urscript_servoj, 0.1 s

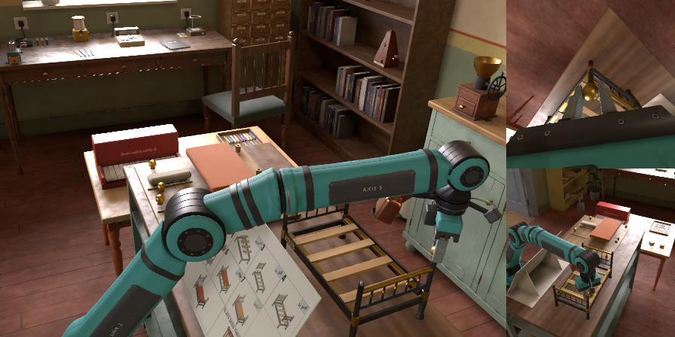R joints 26 30 52 0 97 -158, 848 -391 200, 0 0 -100, -75 -66 0, 26. Base. Camera 13 -867 889, 49 72 -49, 83 -55 3
servoj([0.4611, 0.5233, 0.9156, -0.0005, 1.6958, -2.7503])
rq_move(195)
set_base([0.000, 0.000, 0.0000])

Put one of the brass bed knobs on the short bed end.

servoj([0.4617, 0.5210, 0.9280, 0.0000, 1.6865, -2.7508])
rq_move(255)
